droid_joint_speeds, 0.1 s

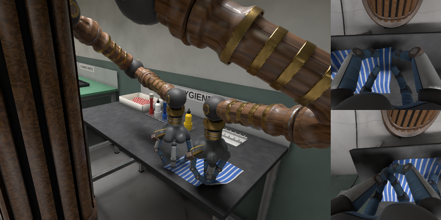R joints 78 68 -133 136 43 -80 30, 355 -264 39, 0 0 -100, 75 66 0, 0, tips 0 0 179, 16 4 174, 3 10 169, -8 9 183. L joints 19 59 -115 117 51 -85 60, 365 -77 30, 0 0 -100, -68 73 0, 55, tips 0 38 179, 37 0 179, 0 -37 179, -37 0 179. Torso joints 463. Base. Camera -197 -595 529, 66 68 -33, 72 -69 2

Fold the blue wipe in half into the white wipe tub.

[0.00, 0.00, 0.00, 0.00, 0.00, 0.00, 0.00, 1.00, 0.000, 0.000, 0.000, 0.000, 0.000, 0.000, 0.000, 0.000, 0.000, 0.000, 0.000, 0.000, 0.00, -0.03, -0.03, -0.07, -0.03, 0.05, -0.04, 0.72, 0.000, 0.000, 0.000, 0.000, 0.000, 0.000, 0.000, 0.000, 0.000, 0.000, 0.000, 0.000, 0.000, 0.000, 0.000, 0.00]
